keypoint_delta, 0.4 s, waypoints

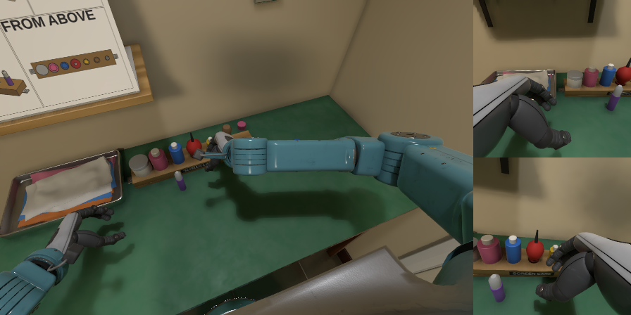R -75 494 367, -49 87 3, 7 0 100, 36, tips 15 21 125, 21 72 126, 5 72 125. L -286 503 186, 46 79 41, 67 0 -74, 52, tips 15 -14 124, 21 -81 126, 4 -80 125. Base. Head -20 53. Camera 1365, 0 80 61, 100 0 0

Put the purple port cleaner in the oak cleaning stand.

R428512472503502508505502499t500501500i500498500m500498500 L500500500503500497497500503t500500500i500500500m500500500 B500500500
